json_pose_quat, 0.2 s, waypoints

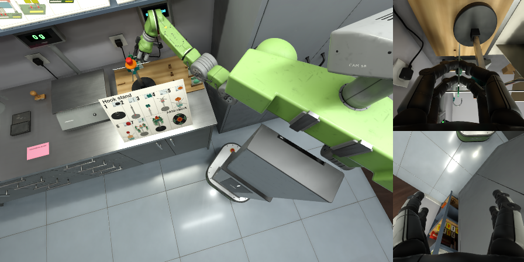R 579 -210 142, 0 0 -100, 0 100 0, 126, tips 18 -74 147, 18 74 147, -18 74 147, -18 -74 147. L 42 844 213, -46 37 -81, -65 -76 3, 0, tips 18 6 143, 18 -5 143, -18 -6 146, -18 7 146. Base. Camera -322 165 1032, 24 20 -95, 58 -81 -2
{"right": {"position": [0.579, -0.210, 0.142], "rotation": [0.001, 0.000, -1.000, 0.000], "gripper": 0.126, "thumb": [0.018, -0.074, 0.147], "index": [0.018, 0.074, 0.147], "middle": [-0.018, 0.074, 0.147], "ring": [-0.018, -0.074, 0.147]}, "left": {"position": [0.042, 0.844, 0.213], "rotation": [0.095, -0.889, 0.337, 0.296], "gripper": 0.000, "thumb": [0.018, 0.006, 0.143], "index": [0.018, -0.005, 0.143], "middle": [-0.018, -0.006, 0.146], "ring": [-0.018, 0.007, 0.146]}, "base": [0.000, 0.000, 0.000]}

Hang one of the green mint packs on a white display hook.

{"left": {"thumb": [0.018, 0.010, 0.143], "index": [0.018, -0.008, 0.143], "middle": [-0.018, -0.001, 0.142], "ring": [-0.018, 0.001, 0.142]}}
